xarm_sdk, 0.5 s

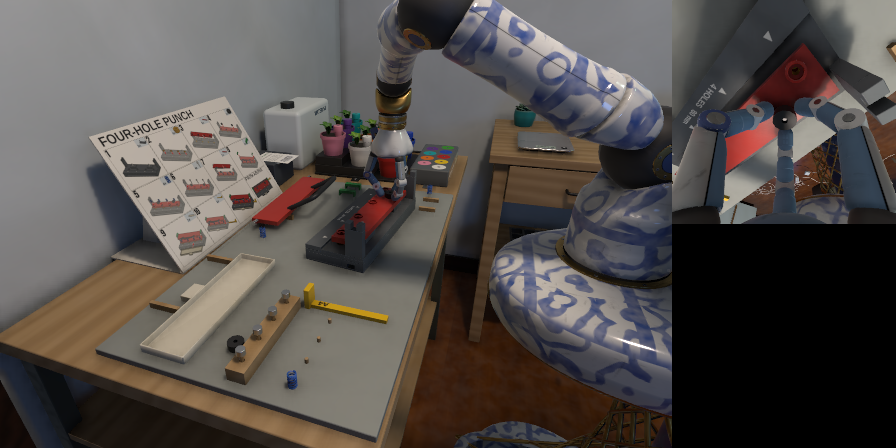R 459 -230 83, 0 0 -100, -99 -16 0, 27, tips 0 -21 146, 21 9 147, -17 12 146. Base. Camera 261 648 453, 32 -83 -45, -94 -34 -3
arm.set_servo_cartesian([459.3, -230.4, 82.8, 179.9, 0.2, -80.9])
arm.set_gripper_position(163)
arm.move_thumb(0.0, -20.7, 145.8)
arm.move_index(21.1, 8.9, 146.9)
arm.move_middle(-17.5, 12.0, 146.1)
base.move(0.0, 0.0, 0.0)

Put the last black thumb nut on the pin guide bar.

arm.set_servo_cartesian([459.8, -228.1, 90.8, 179.9, 0.3, -79.9])
arm.set_gripper_position(205)
arm.move_thumb(0.0, -24.7, 146.9)
arm.move_index(22.2, 11.8, 146.1)
arm.move_middle(-21.7, 13.3, 146.2)
base.move(0.0, 0.1, 0.0)
